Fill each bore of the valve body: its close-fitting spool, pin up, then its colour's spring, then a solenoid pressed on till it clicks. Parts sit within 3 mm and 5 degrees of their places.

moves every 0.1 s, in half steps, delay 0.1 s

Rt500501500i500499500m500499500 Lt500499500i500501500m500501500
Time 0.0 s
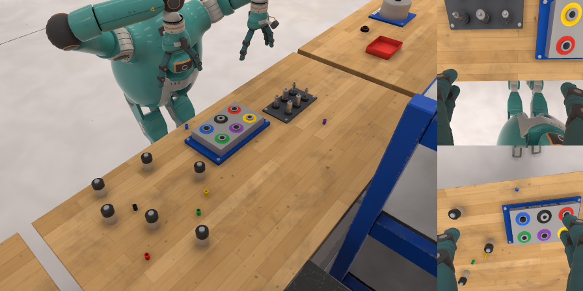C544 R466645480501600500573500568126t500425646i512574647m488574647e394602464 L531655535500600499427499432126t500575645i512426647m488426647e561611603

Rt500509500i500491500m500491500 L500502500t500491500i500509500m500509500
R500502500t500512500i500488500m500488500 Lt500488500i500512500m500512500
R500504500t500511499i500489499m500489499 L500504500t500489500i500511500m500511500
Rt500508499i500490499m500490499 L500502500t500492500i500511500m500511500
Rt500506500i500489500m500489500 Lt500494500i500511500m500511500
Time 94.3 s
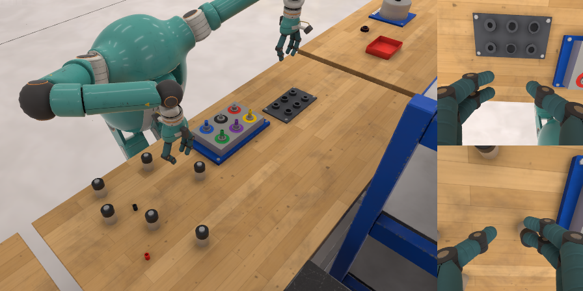C544 R464684425501600505557496582033t500474645i512525647m488524647e392619411 L559659533500600500431500427040t500529645i512472647m488473646e542620604

R423512426496492501500
R423514426496492501500
R425518428497492500500
R426524429497492500500
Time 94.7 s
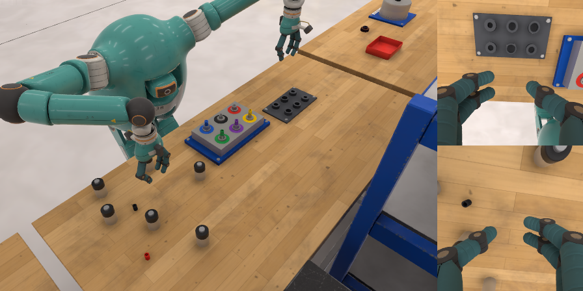C544 R447687409500600502552498585033t500474645i512525647m488524647e375622412 L559659533500600500431500427040t500529645i512472647m488473646e542620604

R433528437496492501500
R454532453496494501500
R475532474
R489522488
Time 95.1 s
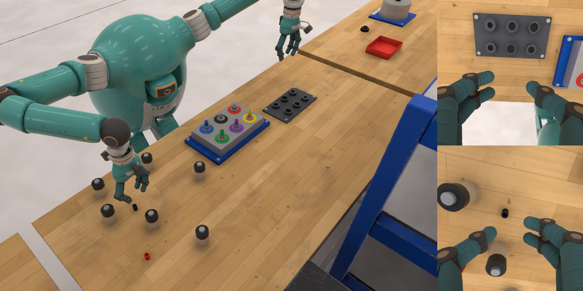C544 R434693397500600500548500588033t500474645i512525647m488524647e363626414 L559659533500600500431500427040t500529645i512472647m488473646e542620604

hold
hold
hold
hold
R501520499t500503500i500496500m500496500
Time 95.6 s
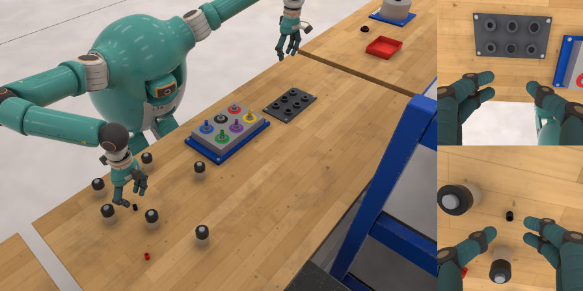C544 R433695397500600500548500588033t500474645i512525647m488524647e362626414 L559659533500600500431500427040t500529645i512472647m488473646e542620604

R503538497t500504500i500495500m500495500
R501546499i500495500m500495500
R501542501t500504501i500496500m500496500e506500497
R499532501t500501500i500498500e504498499
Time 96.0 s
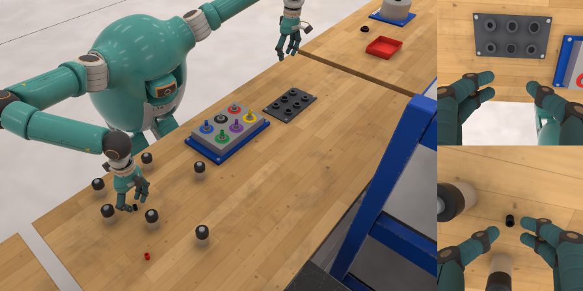C544 R434703396500600500548500588025t500478645i512520647m488520647e363628413 L559659533500600500431500427040t500529645i512472647m488473646e542620604

R500518500t500505499i500496499m500495499e501502499
R500510500t500502500i500499500m500499500
Rt500504499i500497499m500497499
Rt500499500i500501500m500502500
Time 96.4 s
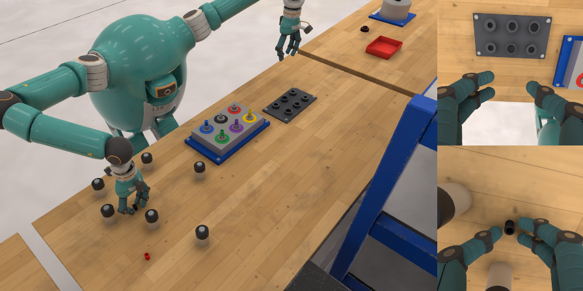C544 R434706396500600500548500588018t500482645i512518646m488516646e364628413 L559659533500600500431500427040t500529645i512472647m488473646e542620604

hold
Rt500502501i500497501m500497501
hold
Rt500504500i500496500m500495500
Rt500505500i500495500m500496500
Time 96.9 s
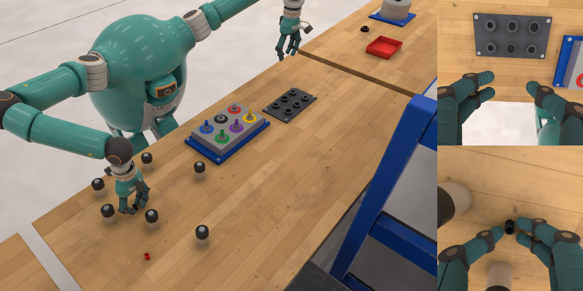C544 R434706396500600500548500588014t500484646i512515647m488514647e364628413 L559659533500600500431500427040t500529645i512472647m488473646e542620604

Rt500503499i500498499m500497499
Rt500505498i500495498m500495498
Rt500508496i500493497m500493497
Rt500507497
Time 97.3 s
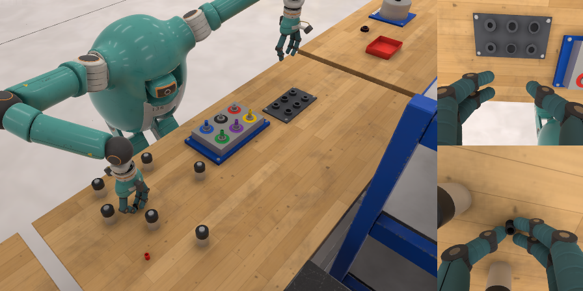C544 R434706396500600500548500588006t500488644i512512646m488509646e364628413 L559659533500600500431500427040t500529645i512472647m488473646e542620604

R501498501
R507490510t500504499i500493498
R517482525
R535476549
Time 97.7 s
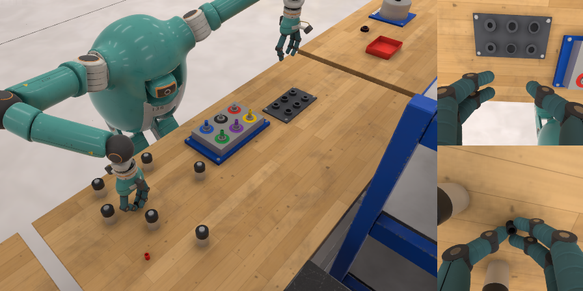C544 R435705398500600500548500588002t500489644i512512646m488505644e364628413 L559659533500600500431500427040t500529645i512472647m488473646e542620604

R551474573
R559472584
R563470589e564484490
R563470589e570478493
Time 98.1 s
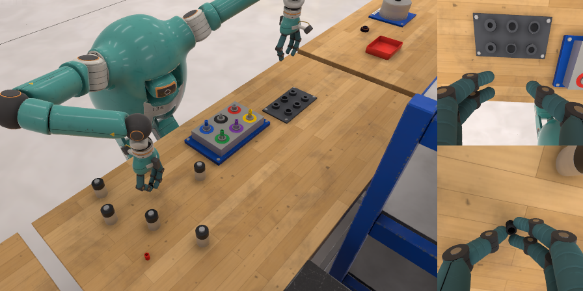C544 R446699413500600500548500588002t500489644i512512646m488505644e372626411 L559659533500600500431500427040t500529645i512472647m488473646e542620603

R562472587e575478496
R563472589e581480499
R562472590e586478505
R562470590e590476512
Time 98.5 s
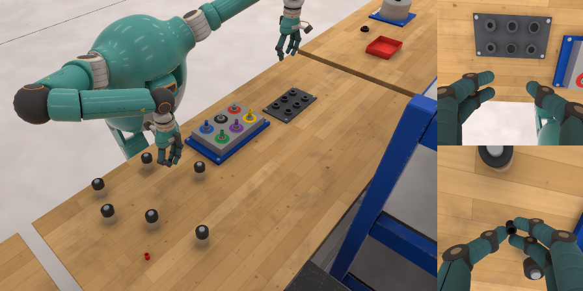C544 R460693433500600499548501588002t500489644i512512646m488505644e388621410 L559659533500600500431500427040t500529645i512472647m488473646e542621603

R563470589t500505498i500492497e591474519
R563472589
R563470589
R562470587
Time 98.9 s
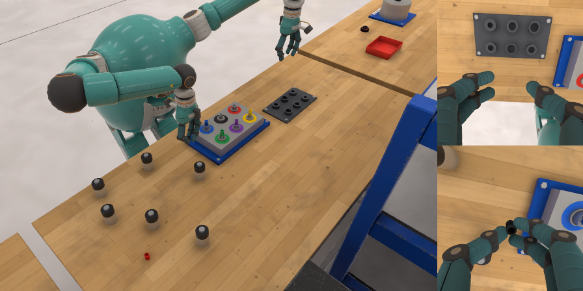C544 R474686452500600499548500588002t500489644i512512646m488505644e408616414 L559659533500600500431500427040t500529645i512472647m488473646e542620603

R563472586e587476547
R563474589
R563476589500498500500
R562486587
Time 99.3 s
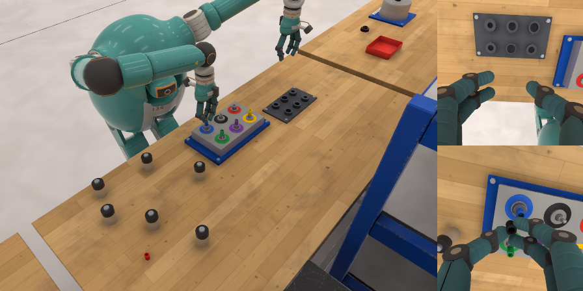C544 R488680471500600500548500588002t500489644i512512646m488505644e428612424 L559659533500600500431500427040t500529645i512472647m488473646e542620603

R559500581e574498562
R542520560e554506546
R521532532e530510524
R507522510501500499500
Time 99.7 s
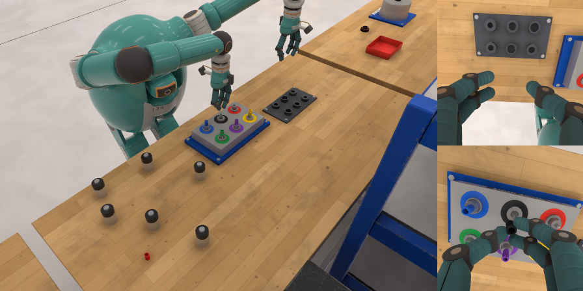C544 R499682486499600499547501588002t500489644i512512646m488505644e444611436 L559659533500600500431500427040t500529645i512472646m488473646e542621603

R501506501
hold
hold
R502510496511500500500
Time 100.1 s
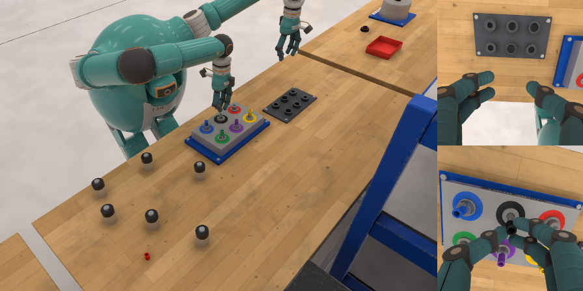C544 R499684487500600500547500588002t500489644i512512646m488505644e445613437 L559659533500600500431500427040t500529645i512472647m488473646e542620603

R503518494518500502500
R502518496514500501500
R500512500
R500510500
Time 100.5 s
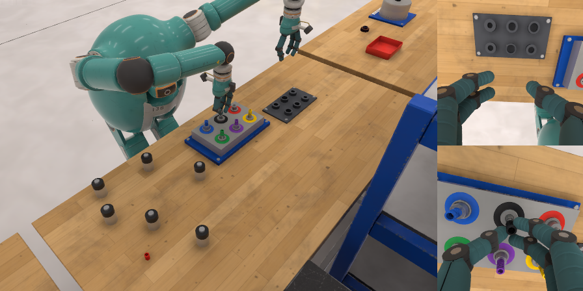C544 R500687486500600509547492588002t500489644i512512646m488505644e444617433 L559659533500600500431500427040t500529645i512472647m488473646e542621603

R500512500
R500510500
R500506500
R500504500
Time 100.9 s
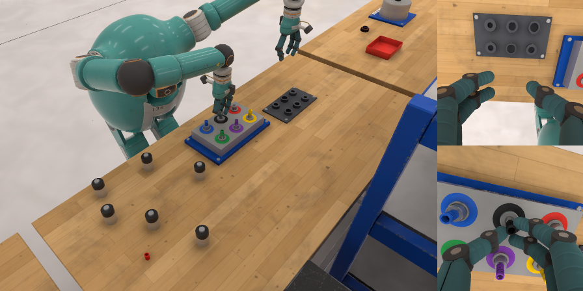C544 R500689486500600509547492588002t500489644i512512646m488505644e445618433 L559659533500600500431500427040t500529645i512472647m488473646e542620604

R500502500
hold
hold
Rt500502499i500495498
R500502500t500501500i500499500
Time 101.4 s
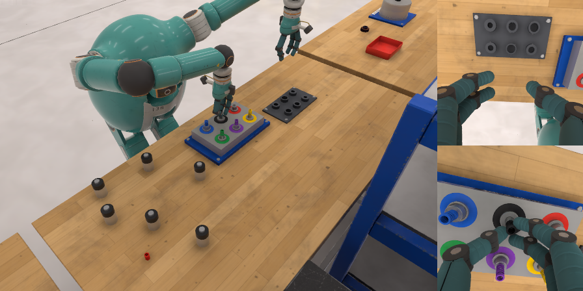C544 R500689486500600509547492588002t500489644i512512646m488505644e445619433 L559659533500600500431500427040t500529645i512472647m488473646e542620603

Rt500498500i500502500m500502500
Rt500497500i500503500m500503500
Rt500496500i500504500m500505501
Rt500492500i500507500m500511501
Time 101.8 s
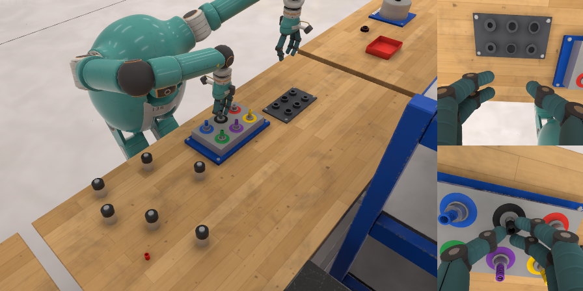C544 R500690486500600509547492588007t500487644i512515647m488507644e445619433 L559659533500600500431500427040t500529645i512472647m488473646e542620603

Rt500489501i500510500m500515502
R500496500t500491501m500513502
R500482500m500509502
R500464494t500497500m500505501
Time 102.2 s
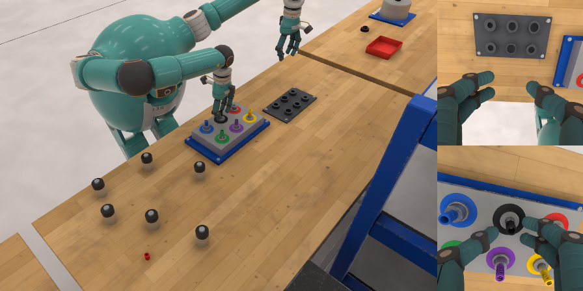C544 R499689486500600509547492588030t500476645i512524647m488521646e445619433 L559659533500600500431500427040t500529645i512472647m488473646e542620603

R492446474
R481440450499500501500e456468479
R470458424497500500500
R464482408497500500500
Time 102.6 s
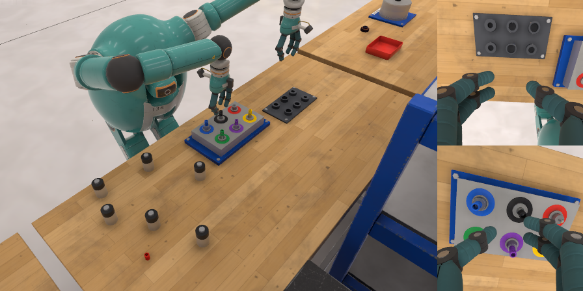C544 R497678479500600508547493588034t500474645i512525647m488525647e439614430 L559659533500600500431500427040t500529645i512472647m488473646e542620604

R461502400
R463508398e431512455
R461514400497500500500e431512461
R461514400e433514466
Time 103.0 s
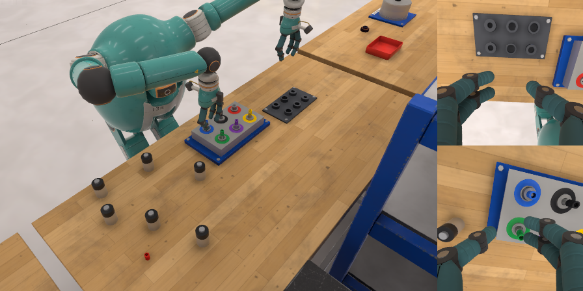C544 R488678457500600508547493588034t500474645i512525647m488525647e424615420 L559659533500600500431500427040t500529645i512472647m488473646e542620604

R461516400497500500500e435516471
R463514401e440514477
R461512400497500500500
R461514400496500501500
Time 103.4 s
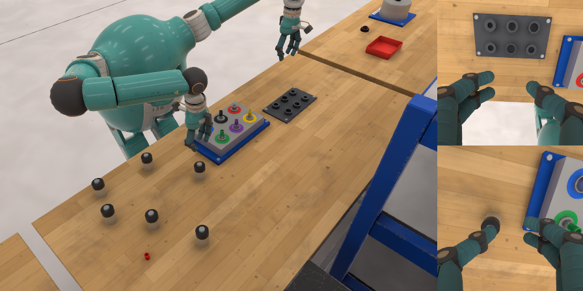C544 R480681435500600506547495588034t500474645i512525647m488525647e409618413 L559659533500600500431500427040t500529645i512472647m488473646e542621604

R461516400
R463514398497500500500
R464514400e455512493
R461514400497500500500e461508496
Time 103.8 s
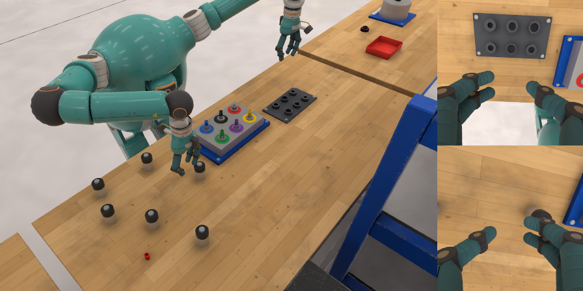C544 R471684414500600504547496588034t500474645i512525647m488525647e398623410 L559659533500600500431500427040t500529645i512472647m488473646e542620604

R461512400
R464512400497500500500
R463516398497500500500
R461514400494500500500
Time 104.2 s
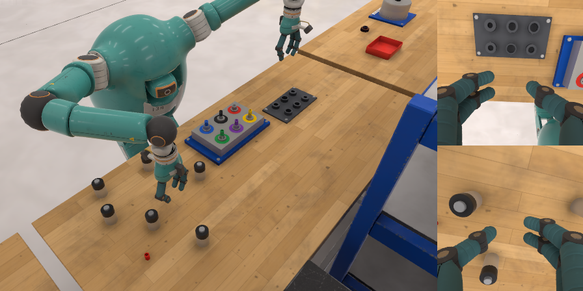C544 R462687392500600503547497588034t500474645i512525647m488525647e391626409 L559659533500600500431500427040t500529645i512472647m488473646e542621604

R463514401e494512497
R463516401e507510496
R464518402497500500500
R467522408
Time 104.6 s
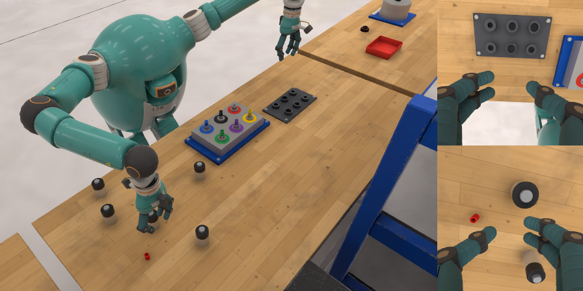C544 R454690370500600502547499588034t500474645i512525647m488525647e390629408 L559659533500600500431500427040t500529645i512472647m488473646e542620604

R474522431
R483522456497500500500
R492514477
hold
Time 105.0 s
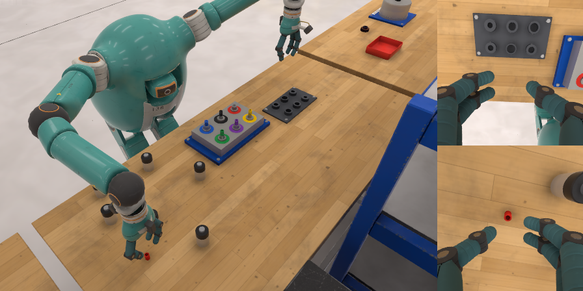C544 R448695357500600501547499588034t500474645i512525647m488525647e393633407 L559659533500600500431500427040t500529645i512472647m488473646e542620604

hold
hold
R501518501t500504500i500496500m500495500
R501538501i500495500
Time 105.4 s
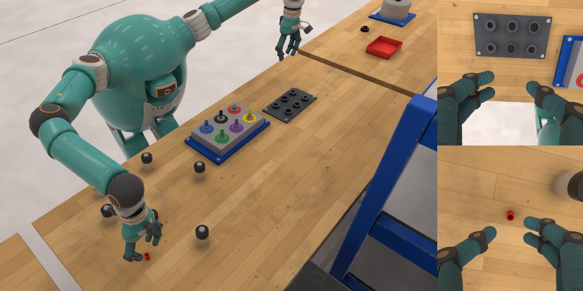C544 R449695357500600500547500588034t500474645i512525647m488525647e394634407 L559659533500600500431500427040t500529645i512472647m488473646e542620604

R501546501t500504500i500495500m500495500
R501542501i500499500m500499500
R500530500t500503499i500497499m500497499
R500518500t500503500i500498500m500498500
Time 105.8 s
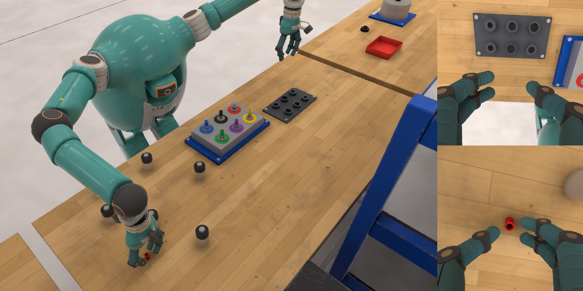C544 R449705357500600500547500588025t500478645i512521647m488520647e394637406 L559659533500600500431500427040t500529645i512472647m488473646e542620604

R500508500t500502500i500498500m500498500
Rt500504499i500496499m500496499
Rt500501500i500499500m500499500
Rt500499500m500501500
Rt500502501i500497501m500497501
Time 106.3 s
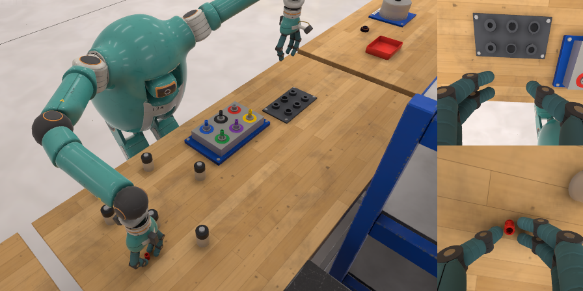C544 R449706357500600500547500588018t500482645i512517646m488517646e394638406 L559659533500600500431500427040t500529645i512472647m488473646e542620604

Rt500503501
R500500497t500504501i500495500m500495500
Rt500505500i500495500m500495500
R500500500t500503499i500497499m500497499
Rt500506497i500495498m500494498
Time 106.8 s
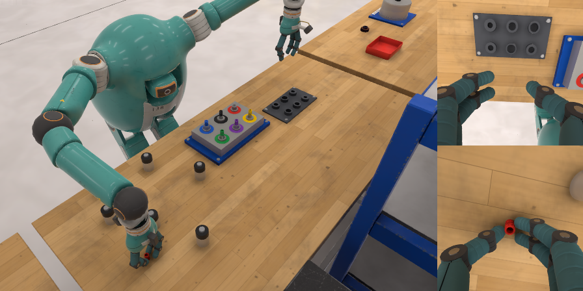C544 R449706356500600500547500588010t500486646i512513647m488512647e394639406 L559659533500600500431500427040t500529645i512472647m488473646e542620604

Rt500508496i500493497m500493497
Rt500507497
Ri500493497
Rm500499500
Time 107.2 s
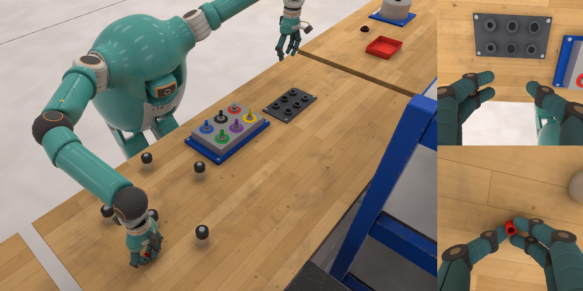C544 R449706357500600500547500588003t500489644i512512646m488506644e394639406 L559659533500600500431500427040t500529645i512472647m488473646e542620604

R500496500i500492497
R500482500e501486501
R504464504e498478504
R509442522e493470504
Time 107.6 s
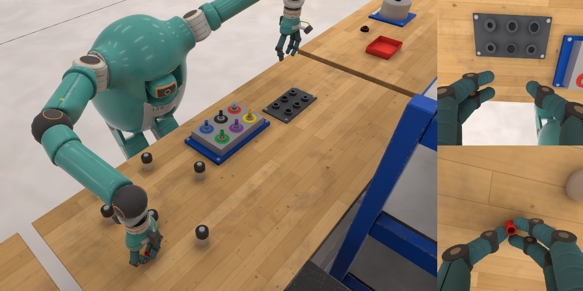C544 R449704357500600500547500588002t500489644i512512646m488505644e394637406 L559659533500600500431500427040t500529645i512472647m488473646e542620603

R517428542e487460507
R527438565
R535456582
R540474593
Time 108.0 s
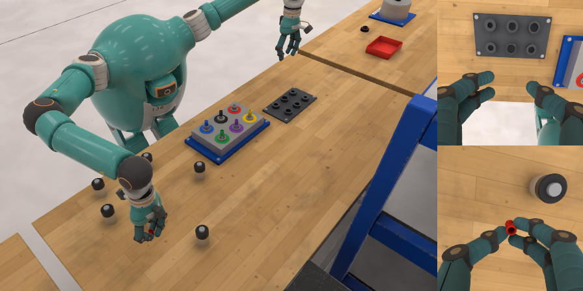C544 R454690367500600500547500588002t500489644i512512646m488505644e391630408 L559659533500600500431500427040t500529645i512472647m488473646e542620604

R542482595
R540490596
R543492599e518482505
R543492599t500504499i500491497
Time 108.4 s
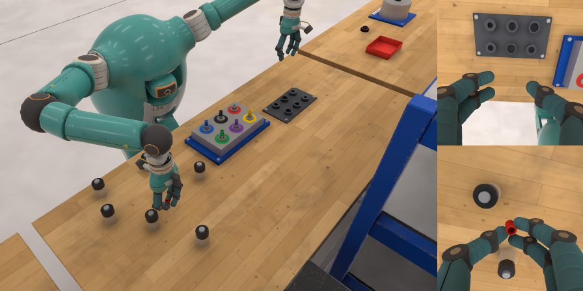C544 R463687388500600499547501588002t500489644i512512646m488505644e391627408 L559659533500600500431500427040t500529645i512472647m488473646e542620603

R542490598 L500500500
R542492598
R543492596e542488507
R543492596t500506498m500499500e546480512
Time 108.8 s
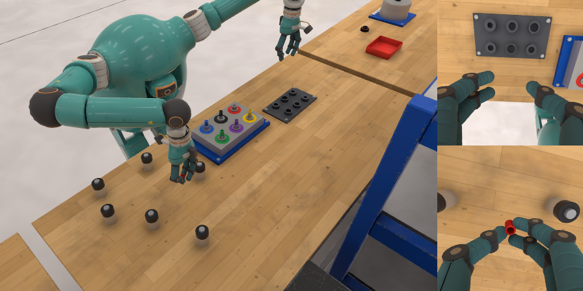C544 R472685409500600499547500588003t500488645i512511646m488505644e397624409 L559659533500600500431500427040t500529645i512472646m488473646e542620603

R542492598
R542492598
R542492598
R542492598
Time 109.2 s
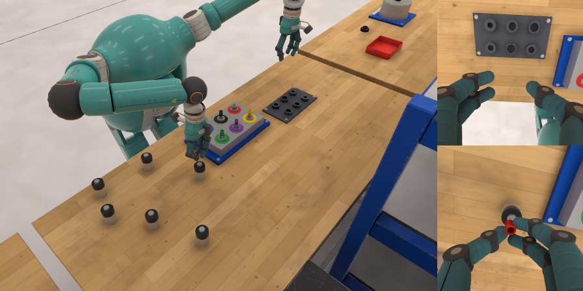C544 R482683430500600500547500588002t500489645i512512647m488504644e408620412 L559659533500600500431500427040t500529645i512472647m488473646e542621603

R542492598t500504498i500492497m500501500e567486528
R542492598t500504499e567482534
R542492595i500493498e569484539
R542492595i500492497e571488544
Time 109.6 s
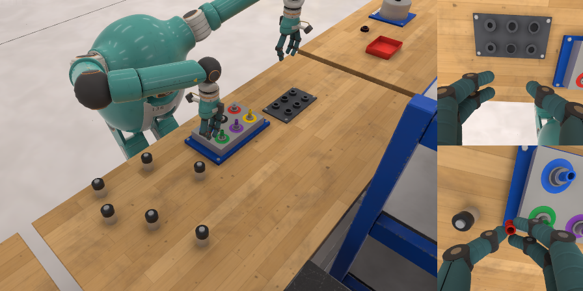C544 R491682452500600500547500588003t500488645i512512647m488505644e422617418 L559659533500600500431500427040t500529645i512472647m488473646e542620603

R543492596e570488549
R542490598t500503499i500493498m500501501e570490555
R542492598i500494498m500502501e567490560
R542494598t500502499i500495498
